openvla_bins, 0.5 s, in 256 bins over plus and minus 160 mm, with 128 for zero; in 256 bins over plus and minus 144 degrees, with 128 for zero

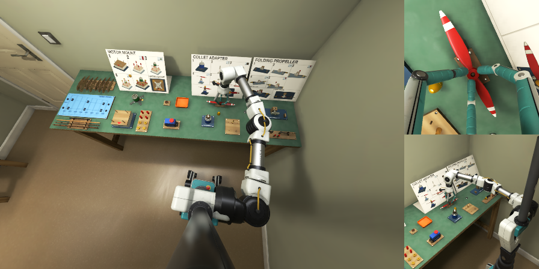R 147 -252 1069, 0 35 94, 90 -40 15, 17, tips 0 -13 199, 15 9 200, -12 7 200. Base. Camera 943, 0 -36 -93

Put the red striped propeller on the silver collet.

127 121 105 128 128 128 3 128 128 128 128 128 128 128 128 128 128 128 128
